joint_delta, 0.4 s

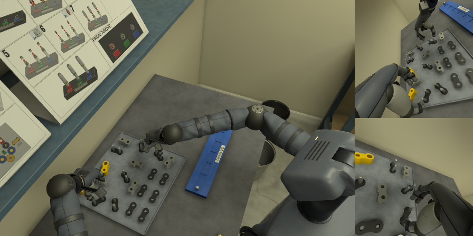R joints 86 -1 -93 68 52 -73 74, 632 101 80, 0 0 -100, 100 3 0, 48, tips 15 16 124, 24 78 125, 6 78 125, -10 40 66, -21 39 60. L joints 59 67 -40 87 96 -79 -32, 550 391 166, 0 1 -100, -69 73 1, 47, tips 15 -16 124, 24 -78 125, 6 -78 125, -10 -40 66, -21 -39 59. Torso joints 679. Base. Camera 0 452 1056, 55 -40 -74, -59 -81 1

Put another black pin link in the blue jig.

R493526501515495507494501t500500500m500499501r500501500l500500500 L499501500500501500499501t500500500i500500500m500500500r500500500l500500500 B500500500
